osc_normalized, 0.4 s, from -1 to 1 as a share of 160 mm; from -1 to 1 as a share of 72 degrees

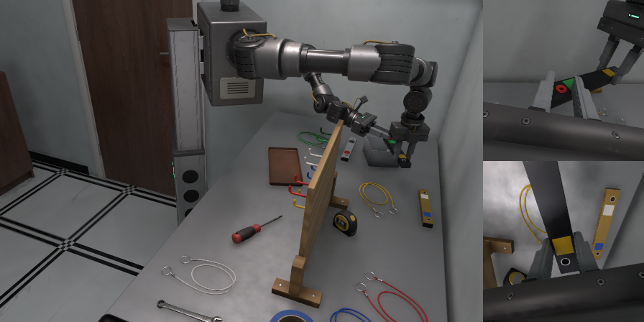R 573 -364 166, 0 0 -100, 98 -22 0, 29. L 595 -231 182, 63 -77 -12, -77 -63 0, 26. Base. Camera -196 -1344 814, 19 84 -52, 98 -20 2

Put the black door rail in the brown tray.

[0.000, 0.000, 0.000, 0.000, 0.000, 0.000, 1.00, -0.061, 0.076, 0.086, 0.000, 0.000, 0.000, 0.53, 0.000, 0.000, 0.000]
